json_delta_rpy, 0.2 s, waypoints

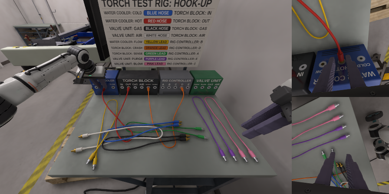R 339 -341 181, 11 17 -98, -85 53 0, 27. L 718 258 101, 43 -1 -90, 4 100 0, 27. Base. Head -2 41. Camera 155 -2 490, 76 -2 -65, -3 -100 0

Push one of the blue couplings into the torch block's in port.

{"right": {"position": {"x": -0.4, "y": 0.1, "z": -0.5}, "rotation": {"roll": 0.0, "pitch": 0.0, "yaw": -0.3}}, "left": {"position": {"x": -28.6, "y": -40.0, "z": 15.6}, "rotation": {"roll": 0.0, "pitch": 0.8, "yaw": -9.1}}}
